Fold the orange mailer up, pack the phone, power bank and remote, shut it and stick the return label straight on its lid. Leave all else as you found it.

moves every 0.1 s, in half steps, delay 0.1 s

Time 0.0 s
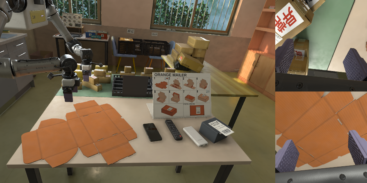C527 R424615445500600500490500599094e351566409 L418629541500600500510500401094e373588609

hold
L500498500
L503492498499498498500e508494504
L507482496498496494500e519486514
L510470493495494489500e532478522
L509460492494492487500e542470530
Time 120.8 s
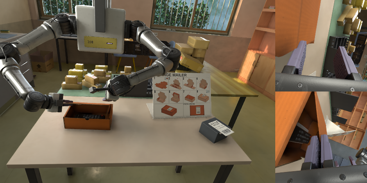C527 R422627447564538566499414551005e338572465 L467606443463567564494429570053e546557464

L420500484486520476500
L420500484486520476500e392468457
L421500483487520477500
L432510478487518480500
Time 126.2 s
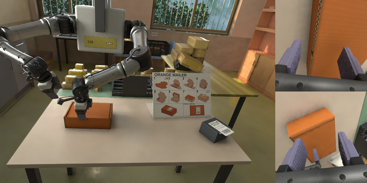C527 R405613450519593532494468595060e324551468 L443631437498597523492477597070e515553454

R509494525471496517500 L562464506536500503500
R511494524471496517500 L569474506538500503500
R510494522471494517500 L573478504540500502500
R509494520472494516500 L567478503536500503500
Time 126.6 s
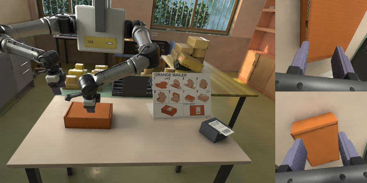C527 R407612455506599510493490599060e326549466 L457623438496588547493453588035e525554456

R506496513482498509500 L541488504523500502500
L513496501
hold
L497500499
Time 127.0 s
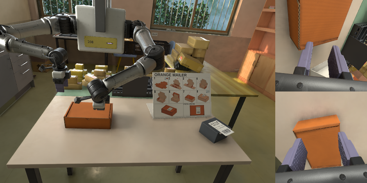C527 R408611457500600500492500600060e328549464 L464621438495581559493441580031e528556457

hold
B500505496
B500513490
B500523483
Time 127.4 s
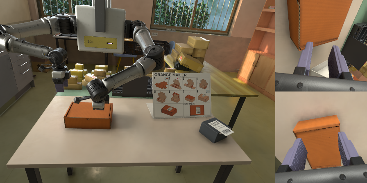C527 R408611457500600500493500600060e329549466 L464621438496581559494441580031e529556456

B499532476
R503500501 B498540470
B497547464
B495554459
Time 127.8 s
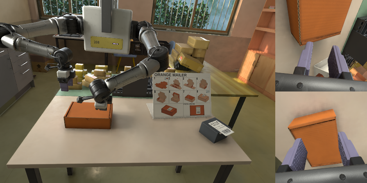C527 R416611462500600500501500600060e339549478 L470621438500581559500441581031e537555451

B493559456
B490563453
B487565451
B485567449
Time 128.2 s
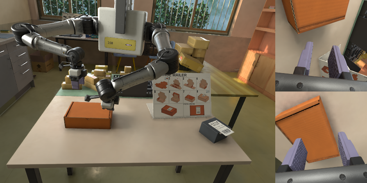C527 R430611472500600500514500599060e357549500 L481621441509581558511441580031e549555444

B483566449
B480563450
B479559453
B479555456
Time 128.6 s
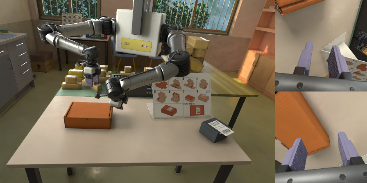C527 R448611485500600500529500596060e379549524 L494621446517581557523441577031e561555439

B478549460
B479541465
B482534471
B486526477
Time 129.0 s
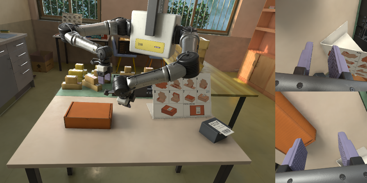C527 R462611496500600500540500592060e397549541 L503621452524581554532441574031e568556438

B490519483
B494511490
hold
hold
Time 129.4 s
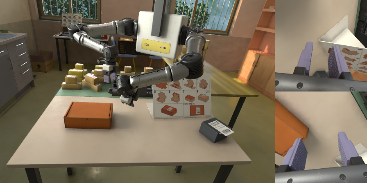C527 R468611500500600500544500590060e403549547 L507621454526581553536441572031e571555438

hold
hold
hold
hold
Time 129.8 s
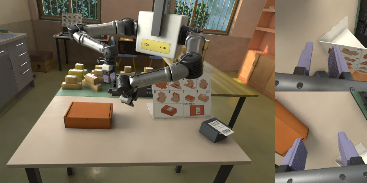C527 R467611500500600500544500590060e402549547 L506621454526581553535441572031e570555438

hold
L544500487502492499500
L589502474503482501500
L610504467503478501500e619494480
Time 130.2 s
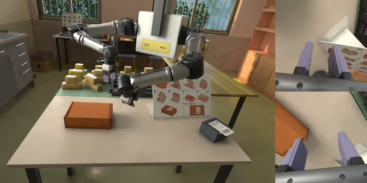C527 R467611500500600500544500590060e402549547 L512621453524580555532440573031e581555435

L609504468504478499500e615488488
L603504470506478501500
L601502468506478501500
L604502469504480499500
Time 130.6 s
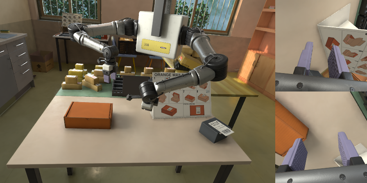C527 R467611500500600500544500590060e402549547 L535622446513579560520438576031e606554434

L604504469504480499500e600490517
L603504470504480499500e593484520
L603502470504480499500
L603502470504478499500
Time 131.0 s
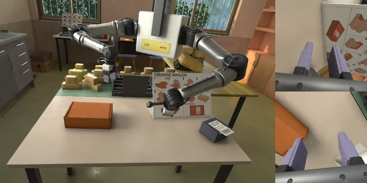C527 R467611500500600500544500590060e402549547 L558622439504577564508436576031e627552439

L605504470504478499500
L605504470504480499500
L604502469503480501500e566486533
L603504470503480501500
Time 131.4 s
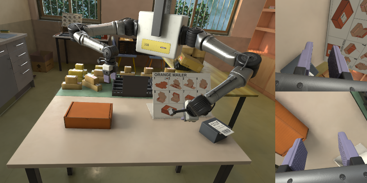C527 R467611500500600500544500590060e402549547 L581623432493575566496433575031e644550447

L601504468504480499500
L603504470504478499500
L603502470503478498500
L604502469504480499500
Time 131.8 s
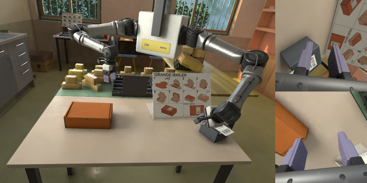C527 R467611500500600500544500590060e402549547 L604624426482573566484431571031e654549454

L604504469503480501500e522494519
L603504470503480501500
L603504470504478499500
L602510473504478499500
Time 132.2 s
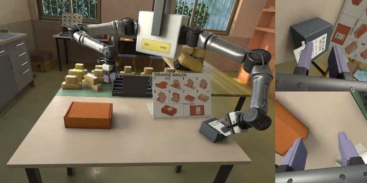C527 R467611500500600500544500590060e402549547 L627624419471571565473429565031e657549457

L593520481504478499500
L550548507512486504500
L505572533518496509500
L486556529513500508500
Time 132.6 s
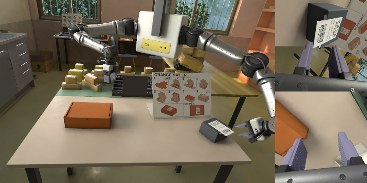C527 R468611500500600500544500590060e402549547 L643631418461565565467424556031e653558456

hold
L502500499
hold
L497502502
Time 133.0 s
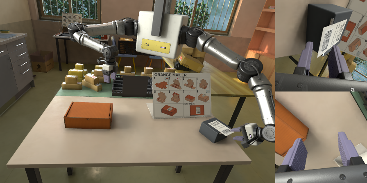C527 R467611499500600500544500590060e402549547 L641636420460562568469421553031e652560455

L488510515
L485516527e517486510
L483510533
L485502527
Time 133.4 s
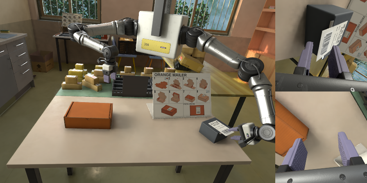C527 R467611500500600500544500590060e402549547 L639639425460562568469421553031e655558457

L491500516
hold
hold
L500500500500500500468
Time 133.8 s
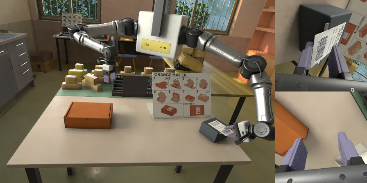C527 R467611500500600500544500590060e402549547 L637639427460562568469421553031e657557458

hold
hold
hold
hold
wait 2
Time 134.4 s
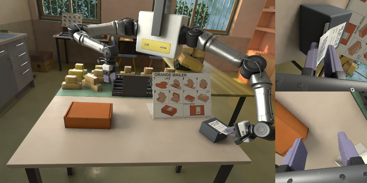C527 R467611500500600500544500590060e402549547 L637639427460562568469421553007e657557458

hold
L502504496
L503494493
L505474489492500496500
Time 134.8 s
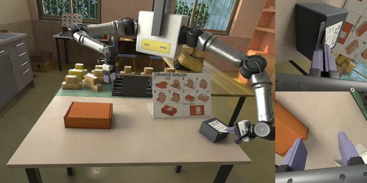C527 R467611500500600500544500590060e402549547 L637637428459559569470420551000e657556459

L507442486488500493500
L510422486483500490500
L512412485481500489500
L509416484481500489500
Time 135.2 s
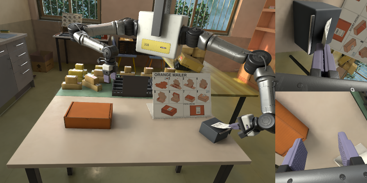C527 R467611500500600500544500590060e402549547 L638624425463568563465427559000e666546465

L505448489488500493500
L501484497496500498500
hold
hold
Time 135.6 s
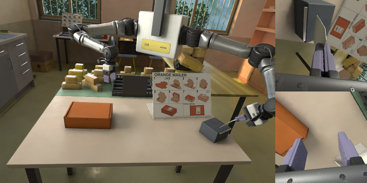C527 R467611500500600500544500590060e402549547 L639615423466575557462433564000e669543468

hold
hold
B502497500
B507488499
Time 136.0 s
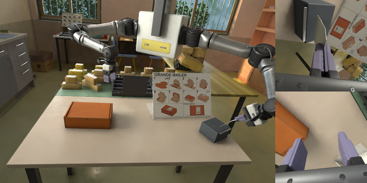C527 R467611500500600500544500590060e402549547 L639615423466574557462433564000e669543468

L497500499 B515475497
B523464496
B528456495
B531451495
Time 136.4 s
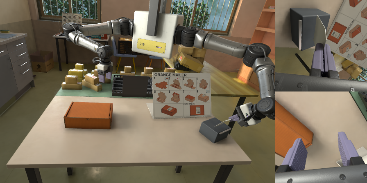C527 R453611499500600500545500589060e385549547 L624615421466574558463433564000e651543465

B531451495
B529455495
B525462495
B519471497
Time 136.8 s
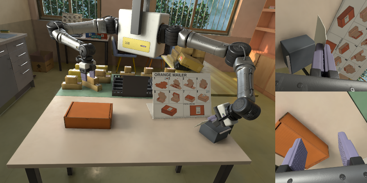C527 R427611498500600500546500589060e362549547 L597615417467574558464433565000e626543461

B511484498
hold
hold
hold
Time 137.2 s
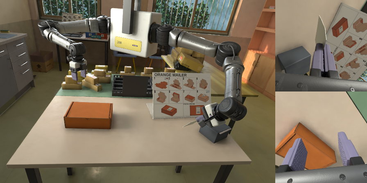C527 R419611497500600500547500588060e357549546 L589615416468574558464433565000e621543460

hold
hold
hold
hold
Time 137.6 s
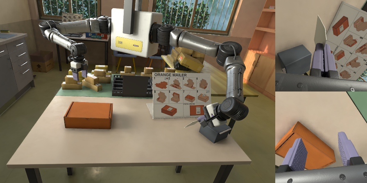C527 R420611497500600500547500588060e357549546 L590615416467574558464433565000e621543460

R489500462500484500500 L457500512501504502500
R475500423500468500500 L414500522503508501500
R468498406500464500500 L396500524503508501500
R470500409500464500500 L399500525503508501500
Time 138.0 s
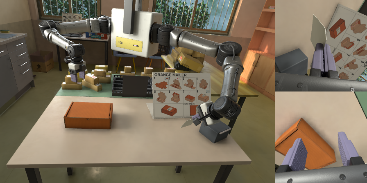C527 R417611487500600500533500594060e359548540 L578615419470574560467432566000e619544458

R474500411500462500500 L401500528504508502500
R473500410500462500500 L400500526504510502500
R469498407498464501500e524490450 L399500525504510502500e462508465
R472500415497466499500e524490453 L399500525504508502500e454508461
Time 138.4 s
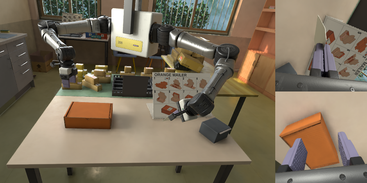C527 R411611467500600501505499600060e364546529 L556615425473572564472430566000e613546452

R484500448499478498500e518498469 L399500525503508501500
L400500526503508501500
R498500501498500501500 L401500528504508502500
L401500528504508502500
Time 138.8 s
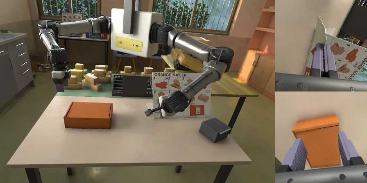C527 R408611458501600500492500600060e366546525 L534615430477570568477428566000e602549443

L401500525504508502500
L401500525504508502500e427514462
L400500526503508501500e421514464
L400500526503508501500e418514468
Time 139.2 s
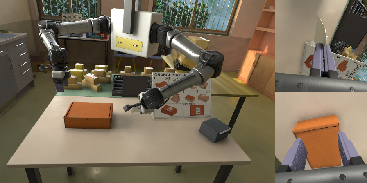C527 R408611458500600500492500600060e366546526 L512615436481568571482426565000e586553435

L400502526504508502500
L401500525504508502500
R500500500 L400500526503510501500
L400500526503510501500e403514485
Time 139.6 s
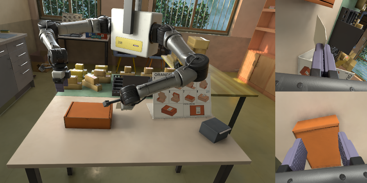C527 R408611458500600500493500600060e366546526 L490615442485565574486424564000e567557430

L400500526503508501500e402512491
L401500525504508502500e402516498
L400502526504508502500e398512503
L401502525503508501500
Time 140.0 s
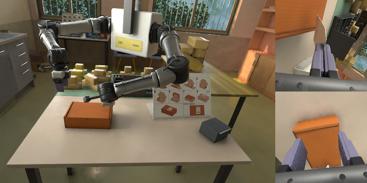C527 R408611458500600500493500600060e366546526 L467615447490563577492422563000e545560429

L407508524503508501500
L421518522503506501500
L454516514
L486506504
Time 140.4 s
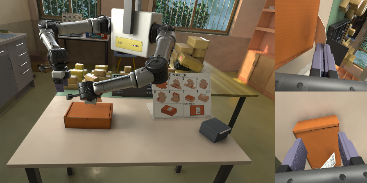C527 R408611458500600500493500600060e366546526 L449618452495561579495421561000e527564433

hold
hold
hold
hold
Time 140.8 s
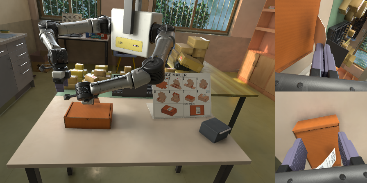C527 R408611458500600500493500600060e366546526 L448618452494562579495421561000e527564433

hold
L502498499
hold
L500500500
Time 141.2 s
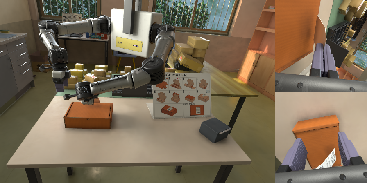C527 R408611458500600500493500600060e366546526 L448618452494562579495421561000e527564433

hold
hold
R511512502500500500460 L501514502
R524526503500500500460 L503528498
R529532504500500500460 L504536488
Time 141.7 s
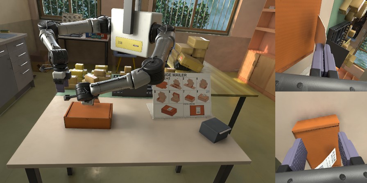C527 R410614458500600500493500600057e367548525 L449621452494562579495421561000e527566434

R529530504500500500462 L503538476
R528528503 L501546473e480516513
R527530504 L500550476
R528530505 L502546482
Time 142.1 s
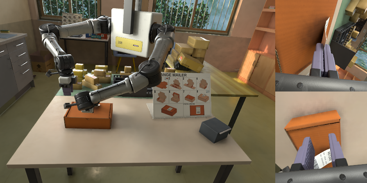C527 R416620459500600500493500600021e369552522 L449630447494561579495421561000e522570437

R528530505 L501540487
R529528504 L500528493
R531528503 L501518497
R551524504 L501508497
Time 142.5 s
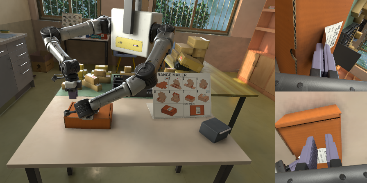C527 R423627460500600500493500600019e372556519 L449637445494561579495421561000e520574439

R574520506
R584518504e540516459
R583522505
R574532506
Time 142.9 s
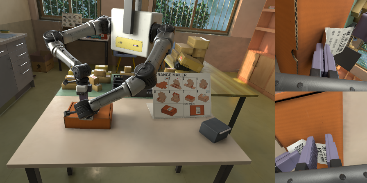C527 R440631461500600500493500600019e380560512 L449637445494561579495421561000e519574440

R559544506
R533542502
R510534501 L501504497497500499512
R500518500
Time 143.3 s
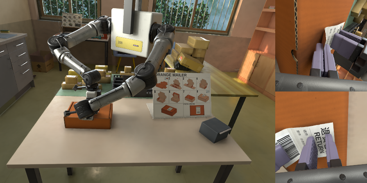C527 R448639462500600500493500600019e386566509 L449637445494561579496420560000e519574440

L501502497
L499498496
L501494494497500499515
hold
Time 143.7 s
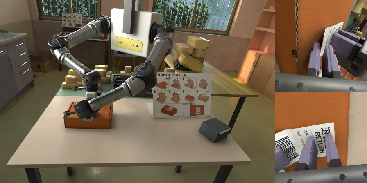C527 R448639462500600500493500600019e386567508 L449637445494561579496421561015e520574439

L502494489
L503496476494500499500
R499506498 L509492460487500499540
R500488478 L532480472480500499540e545462470
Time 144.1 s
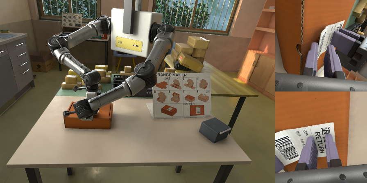C527 R448639462500600500493500600019e387567508 L450635440494565576495424565024e520572438

R503468457 L560468496476500497536e590448454
R506474441 L578458505474500498500e607442455
R504500435 L583456509473500499500e609440465
R502522453 L584456514473500499500e603436474
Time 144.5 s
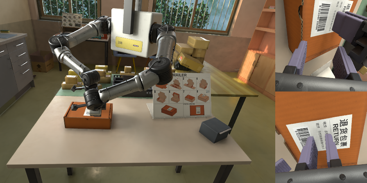C527 R449636450500600499492501600019e392564503 L465627439495579562494438578055e541560430

R500536478 L582456518472500497500
R501528497 L558468511482500498500
R498512501 L525486505493500500500
R498510501500500500500
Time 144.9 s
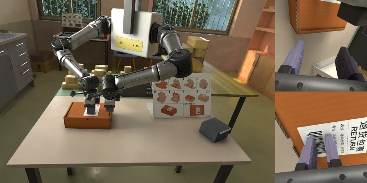C527 R449640447500600500493500600019e394567502 L477621442496587550493450586060e555551427

hold
hold
hold
R497464502498500501540 L513490506492500498534
R489420502498500501540e472450502 L526480509484500498500
